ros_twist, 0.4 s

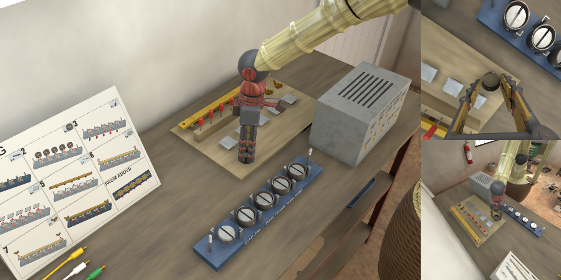R 553 303 901, 0 0 -100, -72 70 0, 50. Base. Camera -99 910 1740, 60 -44 -67, -59 -81 0

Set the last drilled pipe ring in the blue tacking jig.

twist: {linear: {x: 0.000, y: 0.000, z: 0.000}, angular: {x: 0.00, y: 0.00, z: 0.00}}
gripper: {position: 0.044}
cmd_vel: {linear: {x: 0.000, y: 0.000}, angular: {z: 0.000}}
